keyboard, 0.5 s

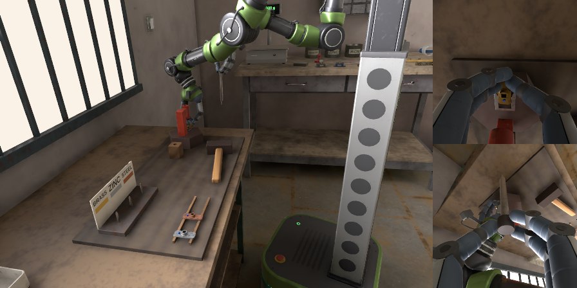R 6 225 1217, -30 92 -25, 60 -2 -80, 13, tips 0 -16 144, 12 14 146, -12 13 146. L -130 424 1169, -10 99 -8, 94 6 -33, 0, tips 0 9 144, 12 0 143, -12 -11 148. Base. Camera 1300, -2 42 91, 100 6 0

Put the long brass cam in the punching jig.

R> x13 L> a2 s8 z10 thumb 0 19 5 index 0 -18 4 middle 0 -18 3
